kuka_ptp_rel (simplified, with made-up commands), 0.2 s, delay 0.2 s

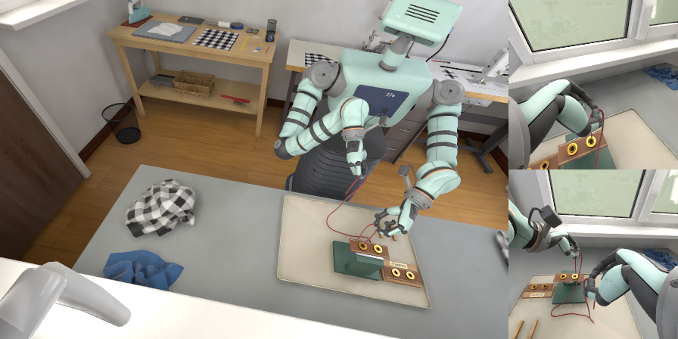R joints 50 23 -16 135 80 -145 146, 475 -81 1051, 27 59 -76, 91 -42 0, 0, tips 14 33 91, 16 44 92, 6 38 53. L joints 64 14 -23 87 59 -89 90, 613 -52 1006, 2 -64 -77, -100 -3 0, 0, tips 15 -32 91, 16 -43 92, 5 -38 53. Torso joints 219. Base. Camera 959 -380 1558, -65 -4 -76, -16 98 9

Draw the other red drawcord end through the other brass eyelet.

L: PTP_REL {A1 -0.54, A2 0.04, A3 -0.12, A4 0.11, A5 -0.33, A6 0.49, A7 -0.33}
